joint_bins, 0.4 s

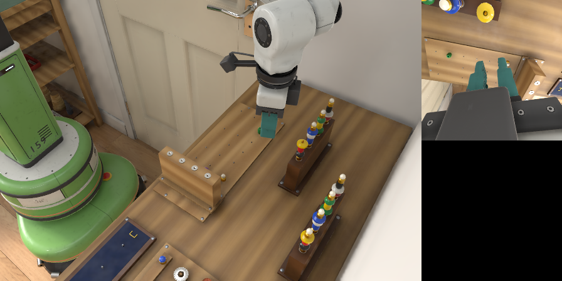R joints -57 73 90 86 -73 -89 -48, 827 95 163, 0 0 -100, 32 -95 0, 20. Torso joints 571. Base. Camera 1015 -381 688, -38 55 -75, 84 54 -3

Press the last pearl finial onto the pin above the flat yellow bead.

121 111 140 154 145 131 47 55 128 128 128 128
